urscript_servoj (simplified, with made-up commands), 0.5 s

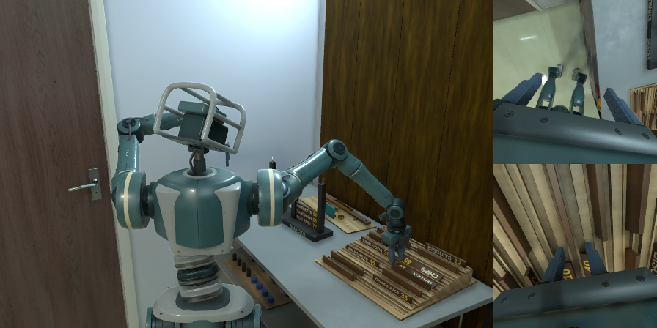R joints 113 42 121 83 70 43 -146, 208 -702 55, 7 -13 -99, 49 -86 15, 36. L joints 120 11 -92 83 -61 97 -106, 416 -11 369, 0 0 -100, 0 -100 0, 110. Torso joints 399. Base. Camera -1221 -121 918, 95 -2 -32, -2 -100 -1
right: servoj([1.9793, 0.7406, 2.1070, 1.4559, 1.2183, 0.7580, -2.5476])
right: rq_move(171)
left: servoj([2.0963, 0.1922, -1.5978, 1.4534, -1.0648, 1.6997, -1.8527])
left: rq_move(0)
set_torso([0.399])
set_base([0.000, 0.000, 0.0000])

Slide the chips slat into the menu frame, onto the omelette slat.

right: servoj([1.9913, 0.8239, 2.0692, 1.4087, 1.2080, 0.7836, -2.5942])
set_base([0.000, 0.000, -0.0001])
